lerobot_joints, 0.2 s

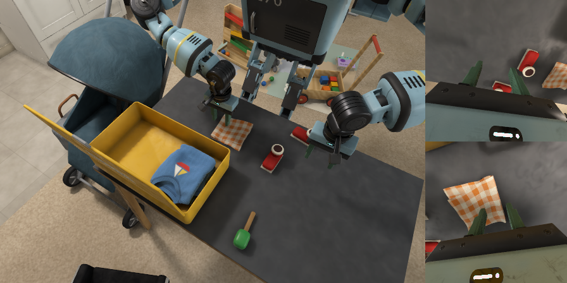R joints 89 22 -105 103 64 -71 87, 380 -53 46, 0 4 -100, 0 -100 -4, 44. L joints 100 60 -101 113 -103 74 55, 426 304 142, 1 0 -100, 0 -100 0, 58. Torso joints 459. Base. Camera 927 246 806, -48 -30 -82, -53 85 0
{"right_j1.pos": 88.7, "right_j2.pos": 22.1, "right_j3.pos": -105.0, "right_j4.pos": 103.2, "right_j5.pos": 64.4, "right_j6.pos": -71.2, "right_j7.pos": 87.5, "right_grip.pos": 40, "left_j1.pos": 100.1, "left_j2.pos": 60.4, "left_j3.pos": -100.7, "left_j4.pos": 113.1, "left_j5.pos": -102.8, "left_j6.pos": 74.2, "left_j7.pos": 55.2, "left_grip.pos": 53, "t1.pos": 459.3, "forward.pos": 0.0, "left.pos": 0.0, "turn_left.pos": 0.0}

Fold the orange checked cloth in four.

{"right_j1.pos": 89.5, "right_j2.pos": 21.9, "right_j3.pos": -106.0, "right_j4.pos": 103.2, "right_j5.pos": 64.8, "right_j6.pos": -70.5, "right_j7.pos": 87.9, "right_grip.pos": 40, "left_j1.pos": 100.1, "left_j2.pos": 60.4, "left_j3.pos": -100.7, "left_j4.pos": 113.1, "left_j5.pos": -102.8, "left_j6.pos": 74.2, "left_j7.pos": 55.2, "left_grip.pos": 53, "t1.pos": 459.3, "forward.pos": 0.1, "left.pos": 0.2, "turn_left.pos": 0.0}
